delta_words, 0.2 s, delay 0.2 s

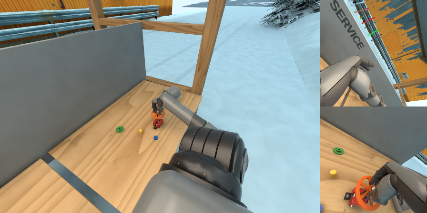R -19 576 620, -2 100 0, -66 -1 75, 19, tips 17 24 124, 25 59 125, 6 60 125, -14 43 56. L -577 78 -137, 18 -10 98, 93 -30 -20, 96, tips 17 13 122, 29 -106 123, 6 -107 125, -18 -107 121. Base. Head -62 41. Camera 706, 0 65 76, 100 0 0

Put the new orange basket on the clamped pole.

R up 47 near 1 ccw 2 open 31t500485500i502521500m500520500r500499505 L right 0t500500500 B500500500
